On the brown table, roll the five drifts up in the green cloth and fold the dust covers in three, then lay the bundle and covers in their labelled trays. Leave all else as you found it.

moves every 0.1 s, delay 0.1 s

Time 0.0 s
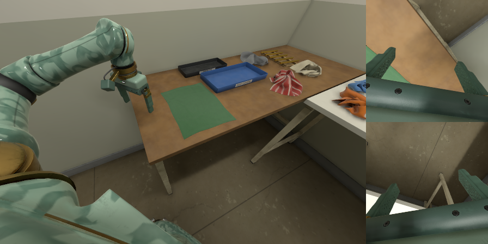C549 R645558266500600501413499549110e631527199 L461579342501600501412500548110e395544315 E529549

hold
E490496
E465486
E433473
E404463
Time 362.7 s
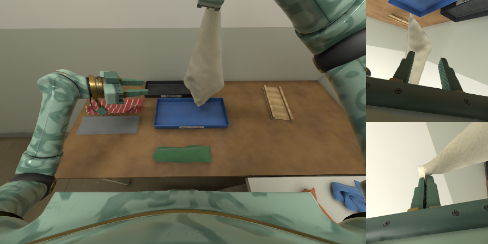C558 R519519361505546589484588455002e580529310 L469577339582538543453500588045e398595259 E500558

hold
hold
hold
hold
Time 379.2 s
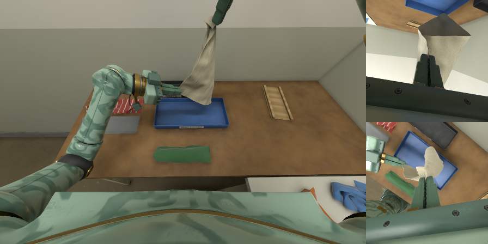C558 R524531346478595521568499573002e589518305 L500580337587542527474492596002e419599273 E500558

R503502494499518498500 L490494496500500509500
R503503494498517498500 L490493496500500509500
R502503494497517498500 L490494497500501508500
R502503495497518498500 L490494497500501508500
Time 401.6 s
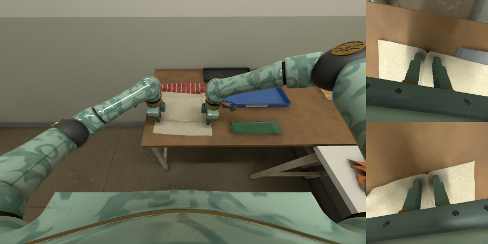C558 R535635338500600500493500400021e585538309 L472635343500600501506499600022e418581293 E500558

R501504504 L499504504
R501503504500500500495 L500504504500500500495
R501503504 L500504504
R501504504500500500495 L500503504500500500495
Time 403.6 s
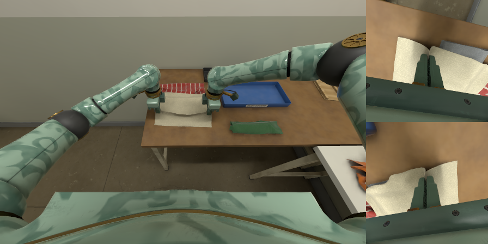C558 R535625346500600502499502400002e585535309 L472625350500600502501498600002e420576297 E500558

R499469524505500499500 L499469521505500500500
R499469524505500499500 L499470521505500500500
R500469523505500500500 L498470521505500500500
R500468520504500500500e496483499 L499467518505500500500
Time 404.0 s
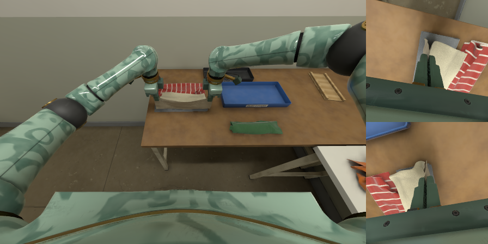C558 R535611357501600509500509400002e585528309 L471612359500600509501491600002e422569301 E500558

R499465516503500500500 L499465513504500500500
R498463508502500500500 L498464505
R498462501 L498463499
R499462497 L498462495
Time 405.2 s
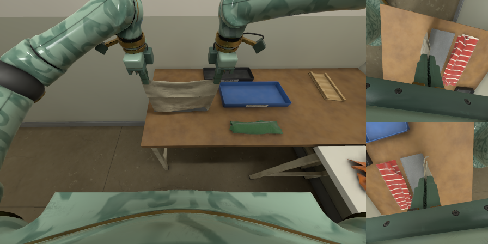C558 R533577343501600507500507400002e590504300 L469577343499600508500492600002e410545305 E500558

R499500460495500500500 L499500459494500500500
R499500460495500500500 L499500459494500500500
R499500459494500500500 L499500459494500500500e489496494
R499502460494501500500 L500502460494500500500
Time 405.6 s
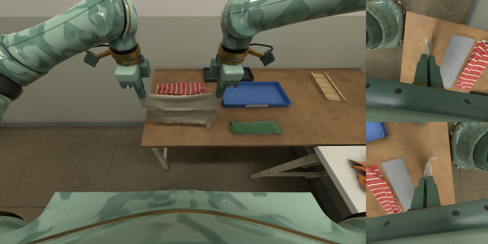C558 R533577325501600500500500400002e595501297 L469577325499600500501500600002e403540302 E500558

R499504462495501500500 L500503462495500500500
R499506468495500500500e501496497 L500505468495500500500
R499507475495500500500 L500508474495500499500
R500509478496500500500 L500509478496500499500
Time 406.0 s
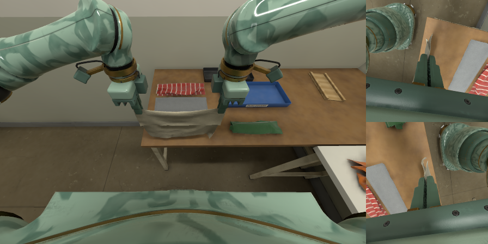C558 R533579310501600493499493400002e597498294 L469579310499600493501507600002e400540300 E500558

R500509481496500500500 L500509481496500500500
R500505488 L501506488
hold
hold
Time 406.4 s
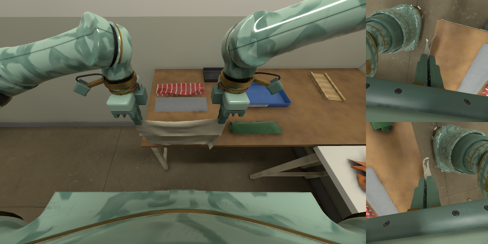C558 R533582304501599489499489401002e597499295 L469582304500599489501511599002e398542298 E500558

hold
hold
R500506492498500501500 L500506492498500500500
R500513486497500501500 L500513486497500500500
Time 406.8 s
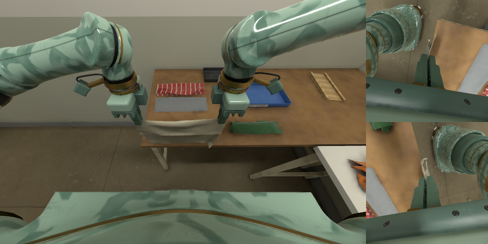C558 R532582303501599488499488401002e597499295 L469582304500599489501511599002e398542298 E500558

R500518487498500500500 L500517487498500500500e500517497
R500520492 L500519491
R501521496 L499521496
R501521498 L499521499
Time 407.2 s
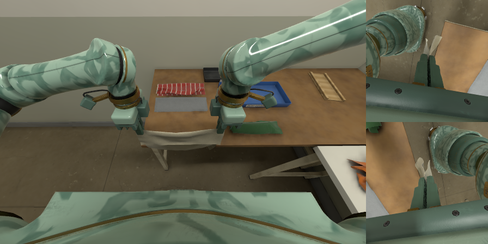C558 R533590299501599486499486401002e597503297 L469590299500599486501514599002e398548297 E500558

R501522499 L500521499
R500521501 L500521500
R500520505 L500521504
R500519509501499500500 L500520509501500500500
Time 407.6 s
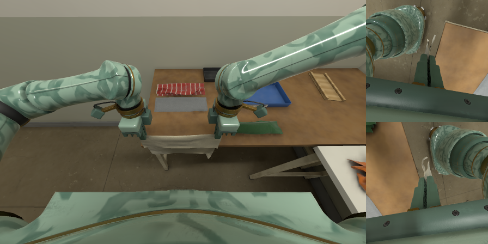C558 R533600299500599486499486401002e595510300 L469600299500599486501514599002e398555295 E500558

R501516516503499500500 L500515517503500500500e503515496
R501512523505500500500 L500511524505500500500
R500508527506500500500 L500509526506500500500
R500507527506500500500 L500507527506500500500
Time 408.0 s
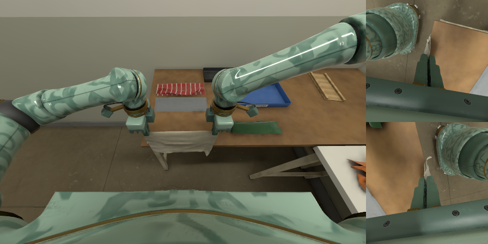C558 R533607307501600490500490400002e594515303 L469607308500600491501509600002e399562293 E500558

R500506527505500500500 L500507527505500500500
R501506527505500500500 L500507527505500500500
R501506528506500500500 L500506528506500500500e507510500
R500507528506500500500 L500506528506500500500e508511500
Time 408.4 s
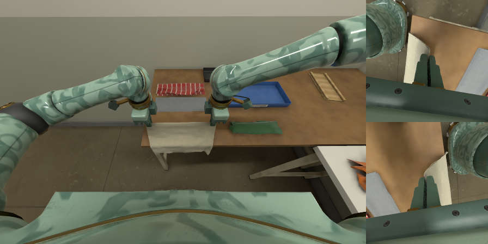C558 R533610320501600498500498400002e593518304 L469610320500600498501502600002e402565294 E500558

R500507527505500500500 L500506527506500500500
R500506527505500500500e494503503 L500506527506499500500
R500505527506500500500e493502503 L500506527506500500500
R500504527508500500500e497505502 L500504527507500500500
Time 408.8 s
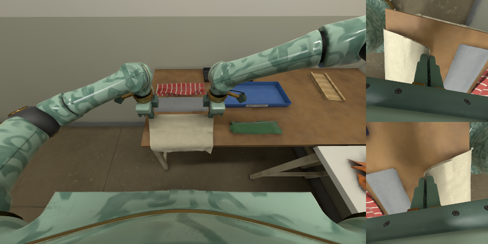C558 R533613332501600506499506400002e590521306 L469613332499600506501494600002e405569294 E500558

R500503526509500500500 L500503527509500500500
R501501526510500500500 L500502527511500500500
R500501526511499500500 L501501526511500500500
R500501525511499500500 L501501525511500500500
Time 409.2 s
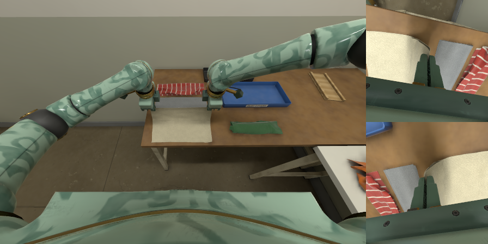C558 R533614345501598519499519402002e589524307 L469615345499598519501481598002e409572294 E500558

R500501523509500500500 L500501523510500499500
R500500519508500500500 L500500519509500499500
R500500513506500500500 L500499514506500500500
R501500508504500500500 L501499508504500500500
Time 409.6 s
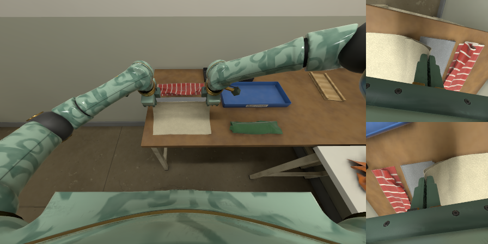C558 R533615354501595532500532405002e588526307 L469615354500595531500469595002e411574294 E500558

hold
R500499500 L500500500
hold
hold
hold
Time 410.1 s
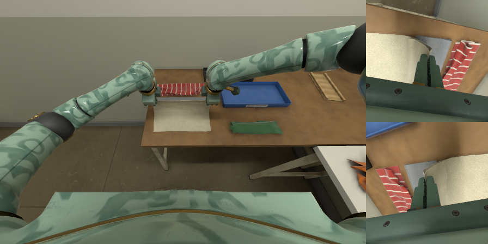C558 R533615356500594534500534406002e587527308 L469615356500594534500466594002e411575294 E500558

R500499499501500500500 L500499499501500500500
R500499497 L500499497
R500500493502500500500 L500499494502500500500
R500500491503500500500e504502499 L500499492504500500500
R500500489504500500500e507505498 L500500490504500500500
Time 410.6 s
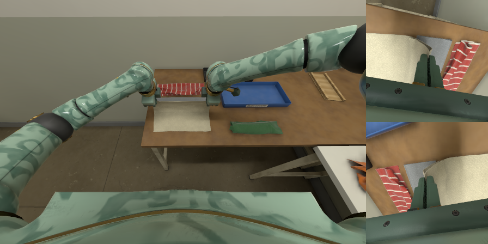C558 R533615354500594535500535406002e588526307 L469615354500594535500465594002e410575293 E500558

R500500488505500500500e507505498 L500500488504500500500
R500500487505500500500e506502498 L500501487505500500500
R500501487504500500500e503502499 L500502488505500500500
R499502487504500500500e503503499 L500502488504500500500
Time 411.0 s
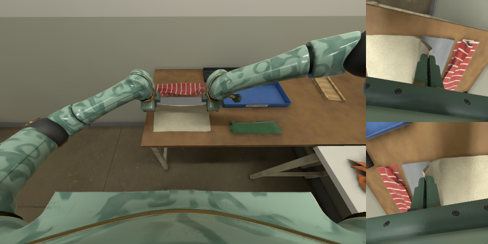C558 R533615349500591542500542409002e591528306 L469616350500591542500458591002e407577290 E500558

R500504487504500500500e501504500 L500502487503500500500
R500504487504500500500e501503500 L500503487503500500500
R500503487504500500500e501504500 L499504488504500500500
R500503487504500500500 L500504488504500500500
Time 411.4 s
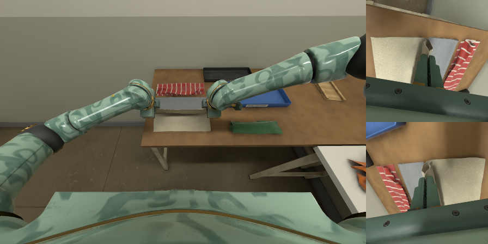C558 R533617344500588547500547412002e592529306 L469617344500589547500453589002e404579286 E500558

R500504488504500500500 L500505487504500501500
R500506489504500500500 L500505488505500501500
R500507489504500499500e501515500 L500506489505500500500
R499506489505500499500e503519499 L500507490505501500500
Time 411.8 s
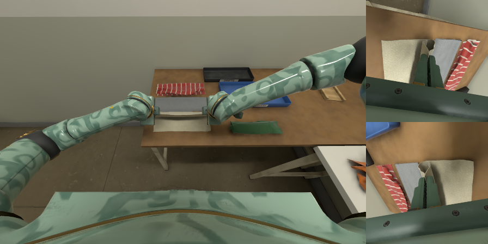C558 R533619338500585552499552415002e592532306 L469619339500585552500448585002e402582282 E500558

R500507489505500500500e504519498 L500507489505500500500
R500507489505500500500 L500506489505500500500
R500507490505499500500 L500507490505500500500
R499508490505499500500 L500508490505500500500
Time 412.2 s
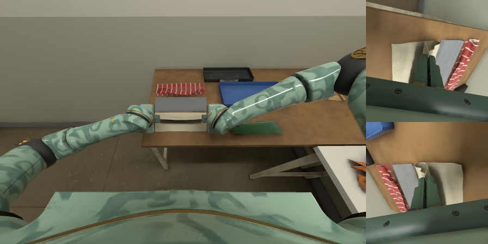C558 R533622334501581558500558419002e593539306 L469622335500581559501441581002e400584278 E500558

R500508490505500500500e501520497 L500508490505500500500
R500508490505500500500e503524495 L500508491505500500500
R500508491506500500500e502522495 L500508491505500500500
R500508492505500500500e500518496 L500508491505500500500
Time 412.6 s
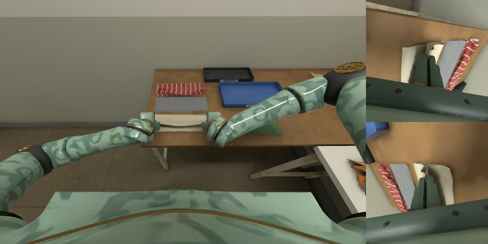C558 R533626330501577564500564423002e594547305 L469626330500576565501435576002e399587274 E500558

R500508492504500500500 L500508492505500500500
R500507492504500500500 L500507493504500500500
R499506493504500500500e502517495 L500506494503500500500
R499506494e504517494 L500505494502500500500
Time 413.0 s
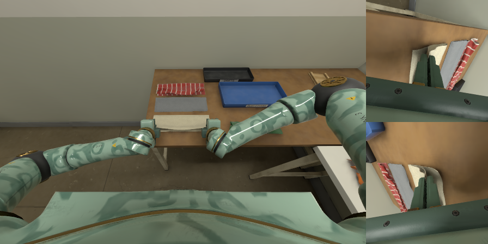C558 R533629326501572569500569428002e593555303 L469630327500572570500430572002e398589270 E500558

R500505496502500500500e504513494 L500504496502500500500
R500503497 L500503497
R500502498501500500500 L500502498501500500500
hold
